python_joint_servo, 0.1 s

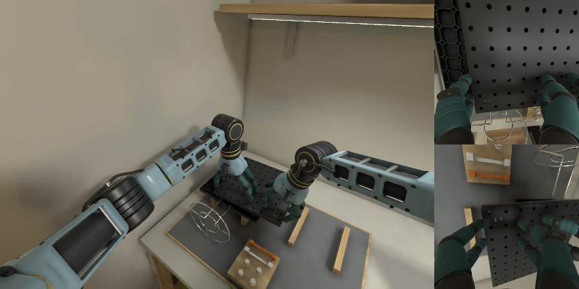R joints 97 10 -112 65 -70 58 152, 576 17 991, 12 26 -96, 20 94 28, 52, tips 19 -43 131, 19 26 131, -19 26 131, -19 -42 131. L joints 64 18 -48 60 58 -98 106, 604 150 988, 3 -15 -99, -23 -96 14, 111, tips 19 64 131, 19 -63 132, -19 -63 131, -19 64 131. Torso joints 767. Base. Head 21 34. Camera 138 33 1485, 77 30 -57, 36 -93 0
right.servo_j([1.698, 0.170, -1.959, 1.142, -1.217, 1.013, 2.661])
right.gripper.move(0.052)
right.move_thumb(0.019, -0.043, 0.131)
right.move_index(0.019, 0.026, 0.131)
right.move_middle(-0.019, 0.026, 0.131)
right.move_ring(-0.019, -0.042, 0.131)
left.servo_j([1.118, 0.320, -0.835, 1.052, 1.010, -1.707, 1.851])
left.gripper.move(0.111)
left.move_thumb(0.019, 0.064, 0.131)
left.move_index(0.019, -0.063, 0.132)
left.move_middle(-0.019, -0.063, 0.131)
left.move_ring(-0.019, 0.064, 0.131)
torso.move(0.767)
base.move(0.000, 0.000, 0.000)
head.move(0.369, 0.599)

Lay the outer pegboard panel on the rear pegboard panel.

right.servo_j([1.654, -0.027, -1.939, 0.914, -1.205, 1.033, 2.679])
right.gripper.move(0.023)
right.move_thumb(0.019, -0.022, 0.129)
right.move_index(0.019, 0.015, 0.128)
right.move_middle(-0.019, 0.015, 0.128)
right.move_ring(-0.019, -0.017, 0.128)
left.servo_j([1.149, 0.354, -0.813, 0.947, 1.032, -1.686, 1.687])
left.gripper.move(0.096)
left.move_index(0.019, -0.043, 0.136)
left.move_middle(-0.019, -0.041, 0.136)
head.move(0.368, 0.600)
